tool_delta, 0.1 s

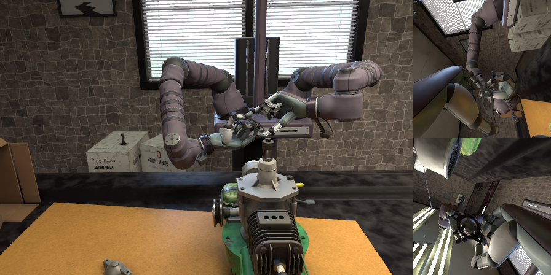R 127 251 916, 58 -81 -7, 79 53 30, 16, tips 15 19 121, 16 65 122, 7 35 79, -9 32 70, -22 32 62. L 143 262 881, -91 38 -16, 29 33 -90, 61, tips 15 11 140, 15 -94 140, 7 -36 70, -9 -35 61, -22 -34 55. Camera 1316, -1 32 95, 100 3 0

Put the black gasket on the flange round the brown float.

R500500491t500499500i500500500m500500500r500500500l500500500 L494501493500500500485t500494501i500506500m500500500r500500500l500500500
